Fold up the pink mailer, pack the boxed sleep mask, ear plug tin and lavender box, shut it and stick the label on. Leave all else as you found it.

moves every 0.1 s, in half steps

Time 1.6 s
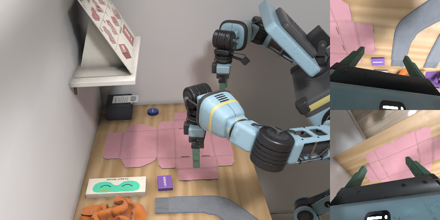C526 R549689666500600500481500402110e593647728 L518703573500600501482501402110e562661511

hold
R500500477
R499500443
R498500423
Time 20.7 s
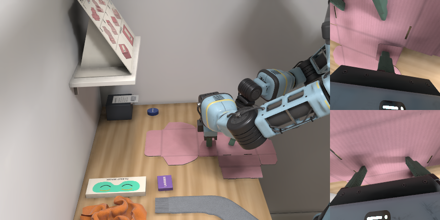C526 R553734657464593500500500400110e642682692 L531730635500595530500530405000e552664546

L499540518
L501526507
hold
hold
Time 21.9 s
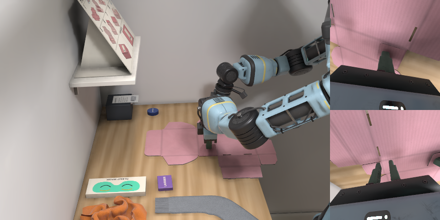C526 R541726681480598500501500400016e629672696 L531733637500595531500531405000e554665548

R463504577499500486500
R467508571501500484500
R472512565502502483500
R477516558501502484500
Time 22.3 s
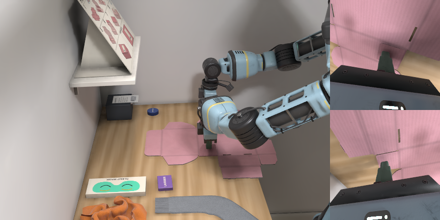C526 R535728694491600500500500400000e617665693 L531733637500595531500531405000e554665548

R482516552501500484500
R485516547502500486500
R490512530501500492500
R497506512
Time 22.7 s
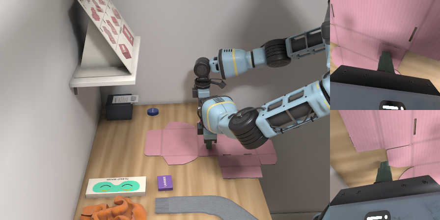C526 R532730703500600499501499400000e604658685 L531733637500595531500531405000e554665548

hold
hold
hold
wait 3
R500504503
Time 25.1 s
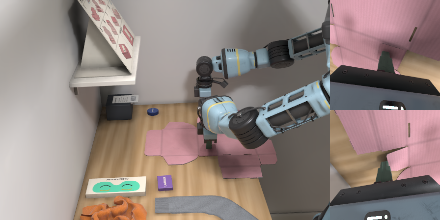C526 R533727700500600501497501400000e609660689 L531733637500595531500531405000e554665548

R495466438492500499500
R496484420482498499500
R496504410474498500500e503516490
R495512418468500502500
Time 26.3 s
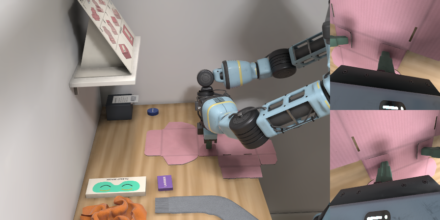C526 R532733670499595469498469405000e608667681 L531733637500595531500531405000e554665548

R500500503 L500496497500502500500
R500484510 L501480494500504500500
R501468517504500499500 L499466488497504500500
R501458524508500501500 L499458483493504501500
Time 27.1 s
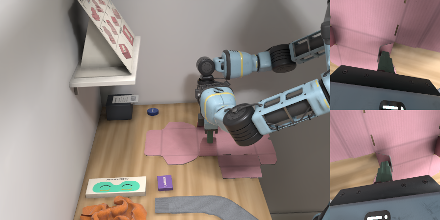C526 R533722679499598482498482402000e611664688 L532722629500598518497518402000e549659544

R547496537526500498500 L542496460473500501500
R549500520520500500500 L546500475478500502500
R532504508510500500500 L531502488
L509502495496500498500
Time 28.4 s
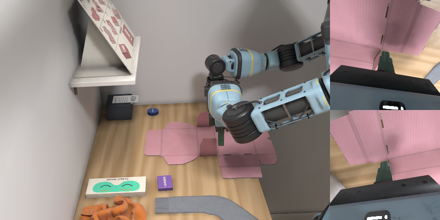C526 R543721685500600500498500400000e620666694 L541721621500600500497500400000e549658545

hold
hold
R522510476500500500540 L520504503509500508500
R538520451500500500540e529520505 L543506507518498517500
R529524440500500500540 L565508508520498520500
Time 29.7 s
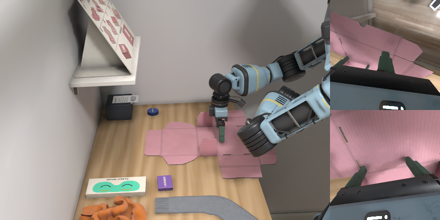C526 R546734663500600500498500400110e619674685 L584726631470592525498525403000e562674551

R500530500 L577524524508496514500e554528547
R501524502 L551536524505496516500
R501524502499500498500 L525548526502496516500
L510550525501496514500
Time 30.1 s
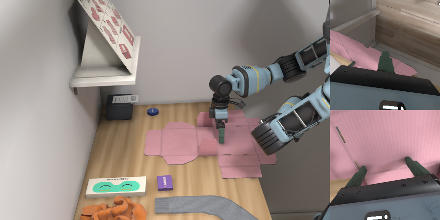C526 R546735663499600500498500400110e619674685 L596732635459587527497529404000e574679560

L504544522501496514500
L501526514
hold
hold
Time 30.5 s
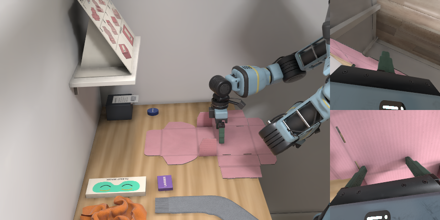C526 R546735663500600500498500400110e619674685 L598740639452584526498529404000e579681563

hold
hold
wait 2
L492500503
hold
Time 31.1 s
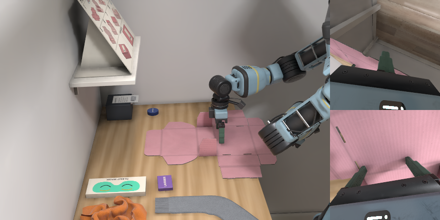C526 R546735663500600500498500400110e619674685 L597740639452584526497529404000e579681563

L494500502
hold
hold
L494500502
R501526502 L486504501e490494500
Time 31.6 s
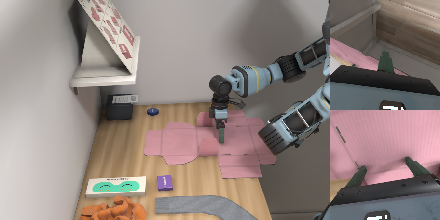C526 R546735663500600500498500400110e619674685 L597740639452584526497529404000e579681563

L476506501
L476492501
L481476502
L482462503
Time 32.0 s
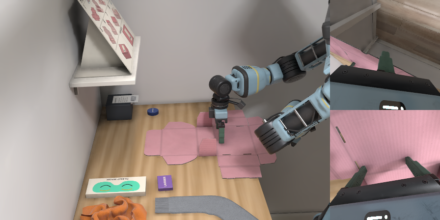C526 R545735663500600500497500400110e619674685 L593737639453584526497529404000e576680562

L475452504e476478501
L464448505e467474500
L451448505e465474494
L444456503e463476488
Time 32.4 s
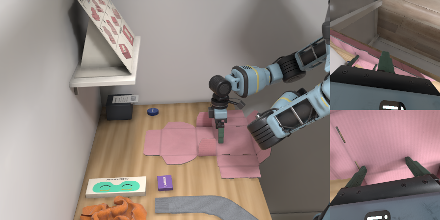C526 R545735663499600500497500400110e619674685 L587726639453584527497529404000e570675562

L434462500e462474484
L432476500e464476480
L427488501
L430504504
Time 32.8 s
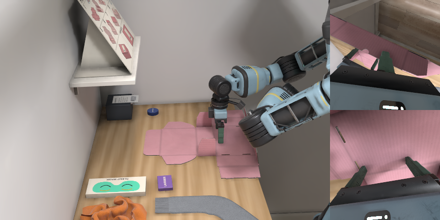C526 R545735663499600500497500400110e619674685 L575721639453584527497529404000e562670558

L434520503
L447528503
L458528502
L476518501
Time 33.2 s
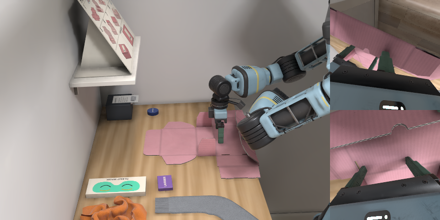C526 R545735663499600500497500400110e619674685 L565726639453584527497529404000e561670554

hold
L483510501
hold
hold
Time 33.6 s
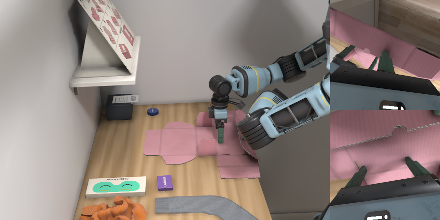C526 R545735663499600500497500400110e619674685 L565726639453584527497529404000e561670554

hold
hold
hold
hold
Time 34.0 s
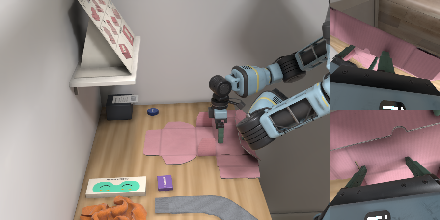C526 R545735663499600500497500400110e619674685 L565726639453584527497529404000e561670554

hold
hold
L503488498498500501500e495492504
L521474494e495490506
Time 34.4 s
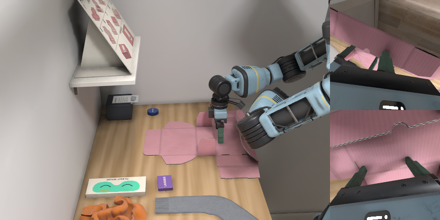C526 R545735663499600500497500400110e619674685 L566724639453584527497529404000e560670555

L541472494e504498512
L561482493e515508516
L571498483496502495500e520516510
L567510466493504491500e515520496
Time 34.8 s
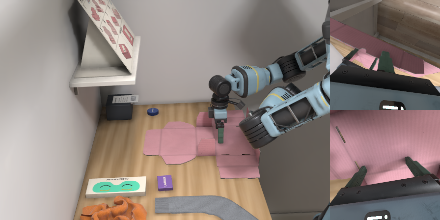C526 R545735663499600500497500400110e619674685 L580721635455585526496527404000e563671557

L545522440484502492500e505518481
L516530417476500498500e498514471
L489534410471500508500e491508469
L474534414471500512500e490504470
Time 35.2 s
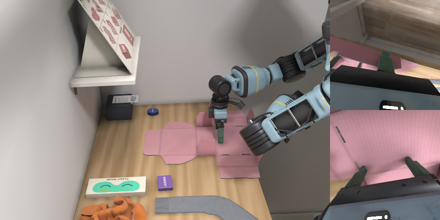C526 R545735663499600500497500400110e619674685 L583728618454588510496510401000e562674551

L461526439491498507500e480498455
L454514467513498500500e471492436
L457506487524502489500e468488429
L466498501528504481500e469486428
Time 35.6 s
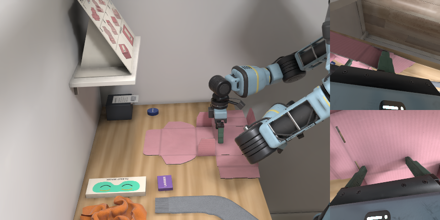C526 R545735663499600500497500400110e619674685 L574730611456588519496519402000e557672539

L469494509526504478500
L469492512520506474500
L469494516512510470500
L472494522504510466500
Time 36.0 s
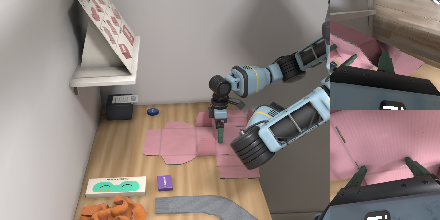C526 R545735663499600500497500400110e619674685 L569729612473591532496532405000e552668526

L474496532494510466500
L478496540487510467500e481466537
L481498545481508472500
L487502545476506478500
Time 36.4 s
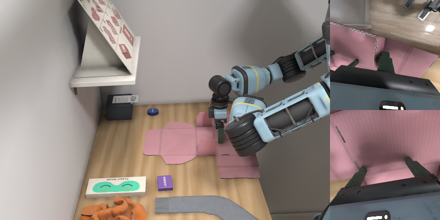C526 R545735663499600500497500400110e619674685 L564728620498597525497525403000e549662532

L500508548470504488500
L506512551468500497500
L517514548474500505500
L526516540483500508500
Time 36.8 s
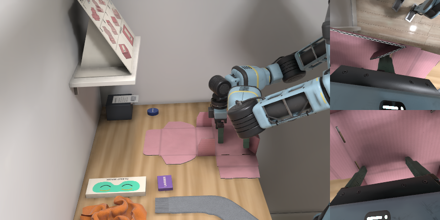C526 R545735663499600500497500400110e619674685 L566730630503600504496504400000e553660554

L530516530492500506500
L529514521e518502529
L517508512
hold
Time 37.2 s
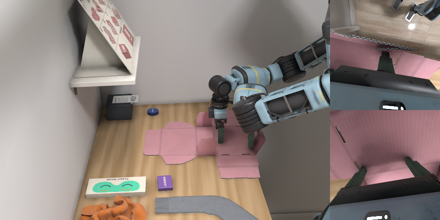C526 R545735663499600500497500400110e619674685 L571732635499600500496500400000e557660562

hold
hold
hold
hold
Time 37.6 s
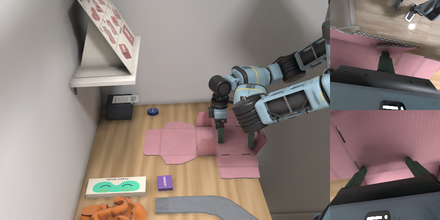C526 R545735663499600500497500400110e619674685 L571732635499600500496500400000e557660562

L485498491
L473492481502500496500
L464488473508500494500
L469488466515500493500
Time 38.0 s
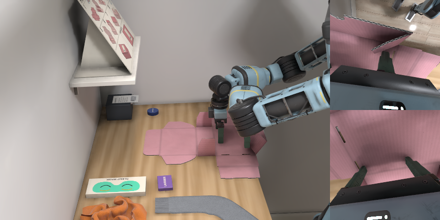C526 R545735663499600500497500400110e619674685 L566730630502600504496504400000e554660556

L475488458524500494500
L487490454527500499500
L503494455517500509500
L518500458502498519500
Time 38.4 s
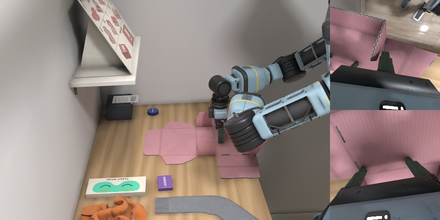C526 R545735663499600500497500400110e619674685 L565728620498598519495519402000e549661537

L527504464487498523500e499498508
L529506465478496524500e504496535
L531508466478496527500
L537510463480498530500
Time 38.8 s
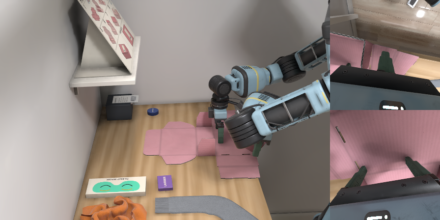C526 R545735663499600500497500400110e619674685 L573729612478598505496504400000e550661541

L541514461490498533500
L539518462499498534500
L522534473500500530500e523524520
L499546486501500524500e521520517
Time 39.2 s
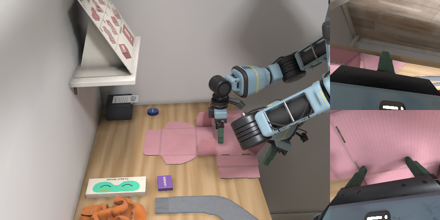C526 R545735663499600500497500400110e619674685 L579735605455590502496500400000e555666547

L479546493499500516500e512516506
L469536499499500508500e503508498
L471512502e495496496
L478484504
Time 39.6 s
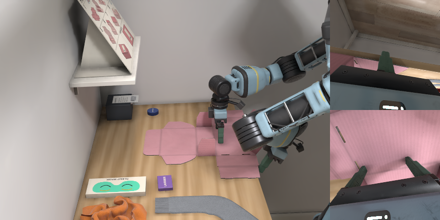C526 R545735663499600500497500400110e619674685 L574740604450587502496500400000e556668547

L486462505500500500500
L491450507
L495442516
L497438525e489472521
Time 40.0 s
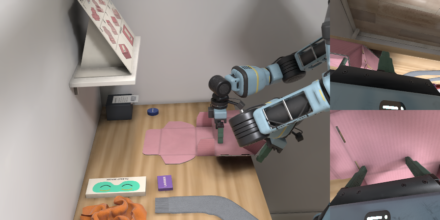C526 R545735663499600500496500400110e619674685 L573729607450587502496500400000e553664548

R508526501 L497442538e494470532
L497450548e501476537
L499470554e512486541
L501490557e517496542
